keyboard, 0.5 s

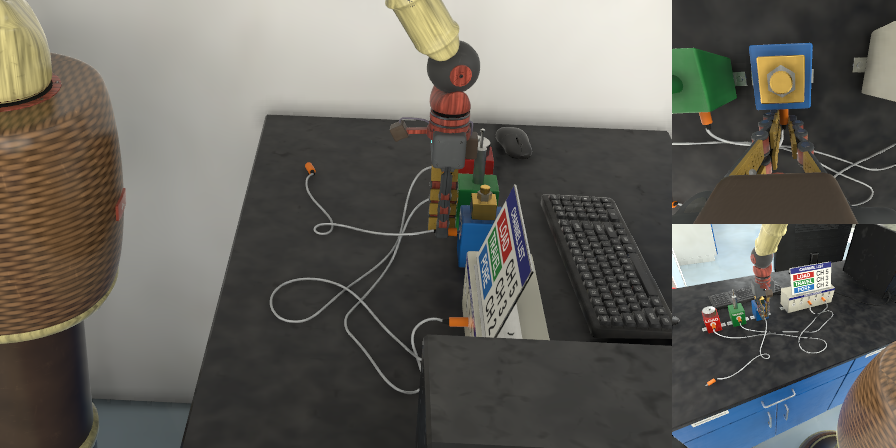R 198 900 1632, 0 100 -1, -4 -1 -100, 12. Base. Camera 964, 1 48 87, 100 -2 0

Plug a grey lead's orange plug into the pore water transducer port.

> d10 r2 x12
